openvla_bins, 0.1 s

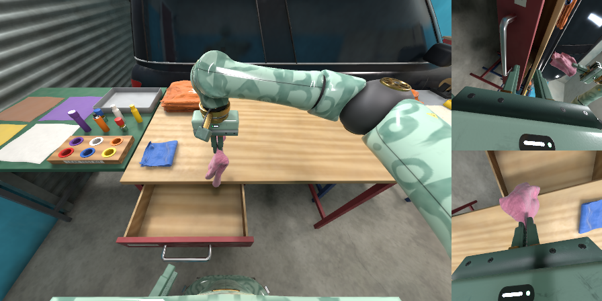R -24 -5 451, 1 66 75, -100 0 1, 4. L -146 328 401, 34 -49 81, 1 -85 -52, 30. Base. Head 0 49. Camera 1311, 0 -66 -75

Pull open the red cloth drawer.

128 128 128 128 128 128 2 128 123 122 128 128 128 69 128 128 128 128 128
